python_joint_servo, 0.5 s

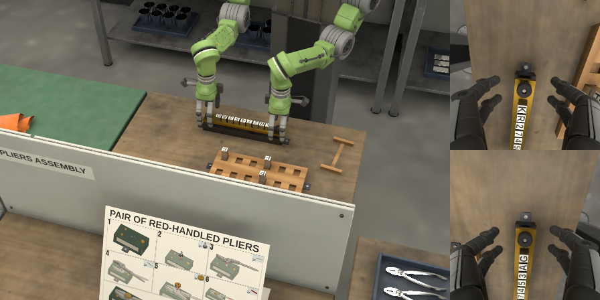R joints -10 -22 65 64 129 136 -57, 457 -135 64, 0 0 -100, -96 -27 0, 84, tips 18 -50 147, 18 49 147, -18 49 147, -18 -49 147. L joints -15 -27 61 76 125 142 -25, 414 109 62, 0 0 -100, 96 27 0, 84, tips 19 50 147, 18 -49 147, -18 -50 147, -18 49 147. Torso joints 750. Base. Camera 1672 605 1330, -61 -34 -71, -46 89 -3
right.servo_j([-0.167, -0.386, 1.136, 1.116, 2.248, 2.370, -0.995])
right.gripper.move(0.084)
right.move_thumb(0.018, -0.050, 0.147)
right.move_index(0.018, 0.049, 0.147)
right.move_middle(-0.018, 0.049, 0.147)
right.move_ring(-0.018, -0.049, 0.147)
left.servo_j([-0.260, -0.480, 1.063, 1.329, 2.179, 2.470, -0.433])
left.gripper.move(0.084)
left.move_thumb(0.019, 0.050, 0.147)
left.move_index(0.018, -0.049, 0.147)
left.move_middle(-0.018, -0.050, 0.147)
left.move_ring(-0.018, 0.049, 0.147)
torso.move(0.750)
base.move(0.000, 0.000, 0.000)

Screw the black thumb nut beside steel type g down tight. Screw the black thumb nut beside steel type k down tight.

right.servo_j([-0.207, -0.413, 1.161, 1.114, 2.260, 2.363, -1.112])
right.gripper.move(0.105)
right.move_thumb(0.018, -0.061, 0.147)
right.move_index(0.018, 0.061, 0.147)
right.move_middle(-0.018, 0.061, 0.147)
right.move_ring(-0.018, -0.061, 0.147)
left.servo_j([-0.297, -0.413, 1.011, 1.323, 2.165, 2.486, -0.245])
left.gripper.move(0.105)
left.move_thumb(0.019, 0.061, 0.147)
left.move_index(0.018, -0.061, 0.146)
left.move_middle(-0.018, -0.061, 0.147)
left.move_ring(-0.018, 0.061, 0.147)
base.move(0.000, 0.000, -0.001)
